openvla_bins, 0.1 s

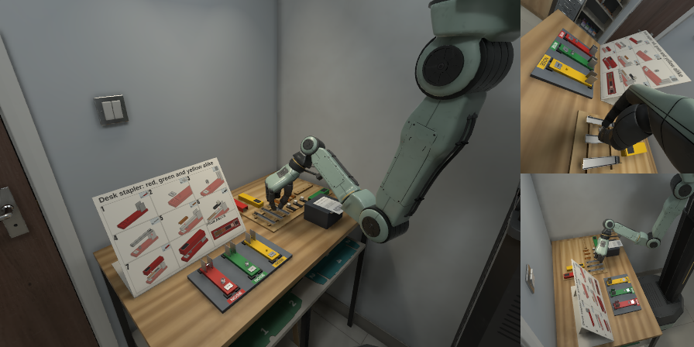R 66 125 1001, -5 83 56, -95 13 -28, 0, tips 19 43 149, 22 69 151, 8 53 79, -13 51 71. Base. Camera 1383, -2 -91 -41

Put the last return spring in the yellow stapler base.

123 136 110 128 115 122 1 128 128 128 128 128 128 128 128 128 128 128 128 128 128 128
